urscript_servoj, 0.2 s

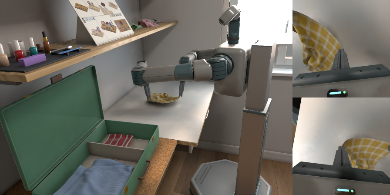R joints 77 29 -86 134 -108 93 -14, 434 -61 82, 10 9 -99, 88 45 13, 2. L joints 84 23 -90 85 92 -86 47, 639 78 75, -10 -7 -99, 26 96 -10, 2. Torso joints 684. Base. Camera -290 1413 738, 54 -75 -38, -83 -56 -7
servoj([1.3366, 0.5007, -1.5047, 2.3319, -1.8792, 1.6192, -0.2422]) # right
rq_move(251) # right
servoj([1.4647, 0.4062, -1.5765, 1.4871, 1.5990, -1.4947, 0.8123]) # left
rq_move(251) # left
set_torso([0.684])
set_base([0.000, 0.000, 0.0000])

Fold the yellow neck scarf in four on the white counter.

servoj([1.3406, 0.5070, -1.4698, 2.3769, -1.8858, 1.6484, -0.0535]) # right
rq_move(252) # right
servoj([1.4837, 0.4308, -1.5609, 1.5019, 1.6558, -1.5142, 0.8188]) # left
rq_move(255) # left
set_torso([0.685])
